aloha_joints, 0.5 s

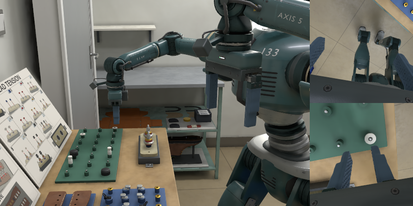R joints 84 90 -95 108 -93 80 -139, 357 -466 65, 0 0 -100, -40 -92 -1, 32. L joints 120 54 -90 116 117 -104 66, 359 211 301, 0 0 -100, 0 -100 0, 110. Torso joints 414. Base. Camera 772 729 518, -42 -86 -30, -90 44 -1
[2.093, 0.938, -1.565, 2.022, 2.046, -1.810, 1.144, 1.00, 1.473, 1.572, -1.653, 1.881, -1.623, 1.394, -2.419, 0.29, 0.414, 0.000, 0.000, 0.000]

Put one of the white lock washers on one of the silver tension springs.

[2.093, 0.938, -1.566, 2.021, 2.046, -1.810, 1.145, 1.00, 1.442, 1.571, -1.667, 1.813, -1.628, 1.347, -2.485, 0.29, 0.414, 0.000, 0.000, 0.000]
